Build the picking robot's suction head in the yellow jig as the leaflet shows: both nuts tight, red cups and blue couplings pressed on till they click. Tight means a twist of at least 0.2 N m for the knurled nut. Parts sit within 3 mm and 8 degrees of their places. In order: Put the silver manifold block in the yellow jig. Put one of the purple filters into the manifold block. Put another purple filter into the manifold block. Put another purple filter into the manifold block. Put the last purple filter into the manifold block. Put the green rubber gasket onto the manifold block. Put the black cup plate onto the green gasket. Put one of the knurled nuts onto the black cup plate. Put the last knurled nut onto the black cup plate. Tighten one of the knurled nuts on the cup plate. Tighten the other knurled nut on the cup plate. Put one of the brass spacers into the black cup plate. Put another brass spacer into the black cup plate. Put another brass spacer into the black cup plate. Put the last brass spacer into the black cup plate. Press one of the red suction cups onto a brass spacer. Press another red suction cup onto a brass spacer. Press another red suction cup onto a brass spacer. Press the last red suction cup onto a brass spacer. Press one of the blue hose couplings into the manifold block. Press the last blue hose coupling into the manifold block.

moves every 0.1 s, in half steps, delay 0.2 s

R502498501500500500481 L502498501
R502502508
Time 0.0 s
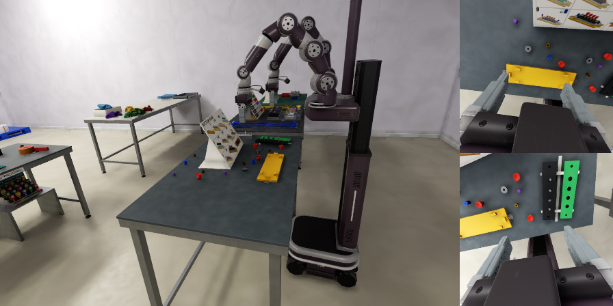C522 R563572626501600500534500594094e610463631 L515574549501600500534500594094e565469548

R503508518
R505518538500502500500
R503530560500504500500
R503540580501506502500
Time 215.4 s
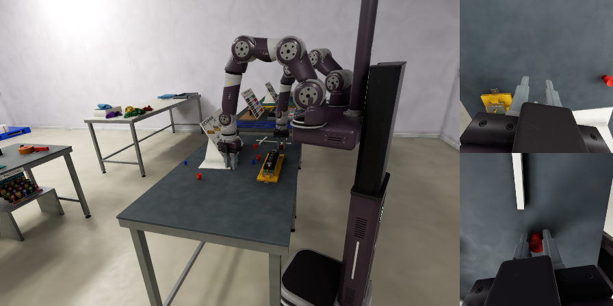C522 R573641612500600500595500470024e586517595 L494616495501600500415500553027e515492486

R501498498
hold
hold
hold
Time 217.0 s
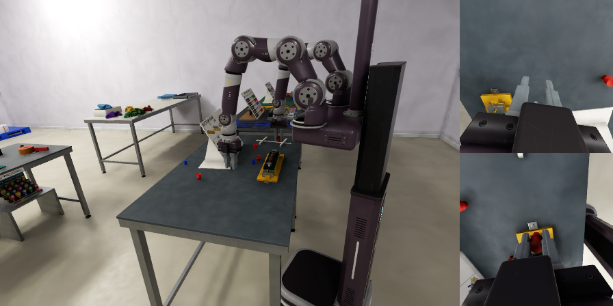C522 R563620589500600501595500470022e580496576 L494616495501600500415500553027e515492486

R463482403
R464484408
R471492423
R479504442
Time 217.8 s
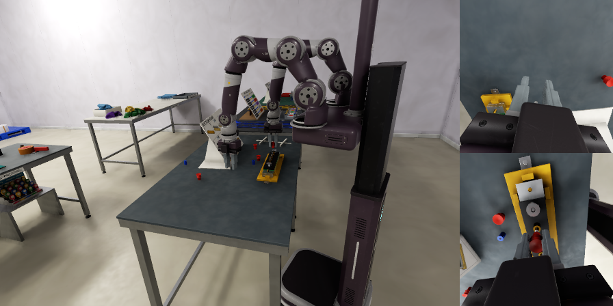C522 R552619561501600501595500470022e571494556 L494616495501600500415500553027e515492486

R502500499
hold
hold
R502498499
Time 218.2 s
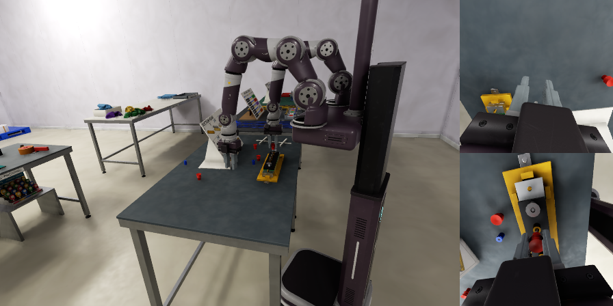C522 R552619561500600500596500470023e571495556 L494616495501600500415500553027e515492486

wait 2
R502502501
R505506503
R504508501
R502508499
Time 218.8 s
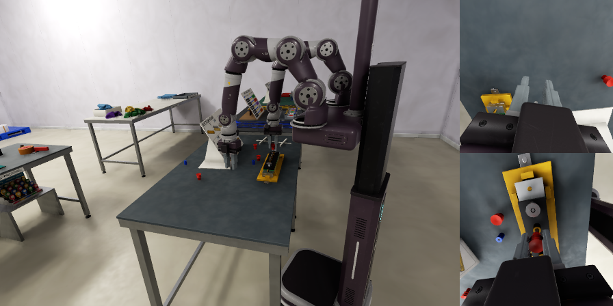C522 R552620561500600500595500470024e570496556 L494616495501600500415500553027e515492486

R502508499
R502508499
hold
hold
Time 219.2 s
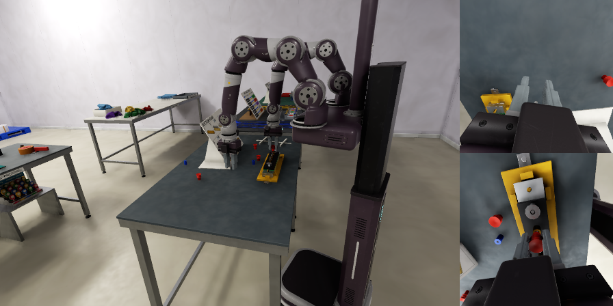C522 R552622561500600500595500470024e569497556 L494616495501600500415500553027e515492486

hold
R502500501500500500490
R502500501500500500490
R502498499500500500490
hold
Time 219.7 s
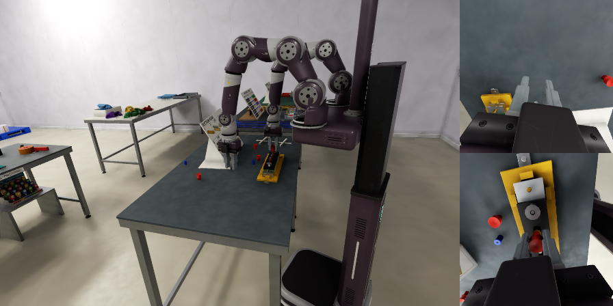C522 R552623561500600500596500470023e569498556 L494616495501600500415500553027e515492486

R502502499
R502508501
R502512501
R502512499
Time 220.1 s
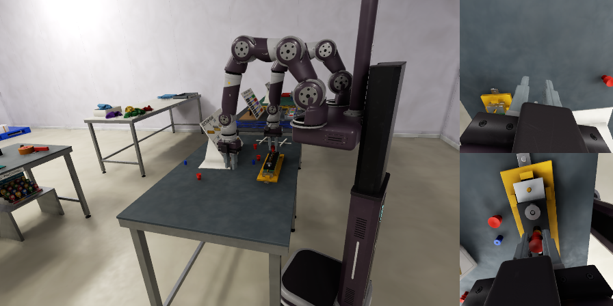C522 R552623561501600500596500470023e569498556 L494616495501600500415500553027e515492486

R502514499
R502516499
R502516501
hold
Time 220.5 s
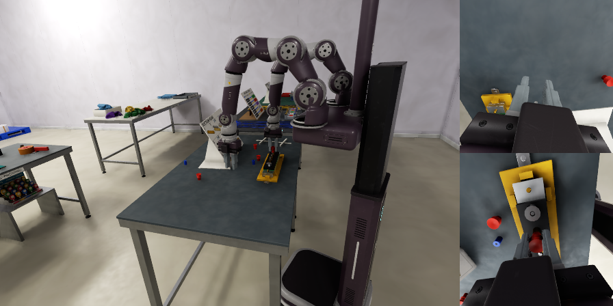C522 R552624561501600501595500470023e568499557 L494616495500600500415500553027e515492486

hold
R502506501
R502496501
R502494501
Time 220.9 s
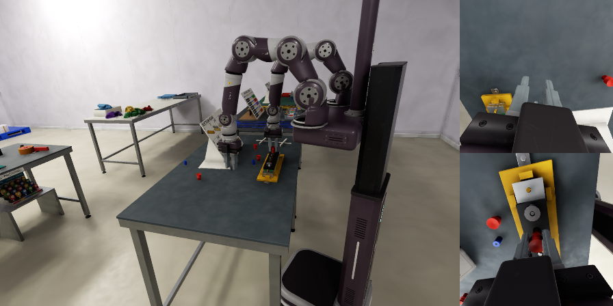C522 R552624561500600501595500470023e569499557 L494616495501600500415500553027e515493486

hold
hold
hold
R502494499498500501511
